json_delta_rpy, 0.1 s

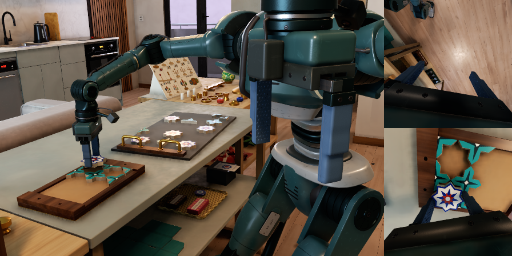R 484 -347 58, -1 -1 -100, 42 91 -1, 67. L 358 472 337, 0 0 -100, 0 100 0, 110. Base. Camera 589 792 479, -34 -89 -29, -93 36 -3

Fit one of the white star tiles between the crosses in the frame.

{"right": {"position": {"x": 0.3, "y": 0.3, "z": -3.0}, "grip": 0.55}}
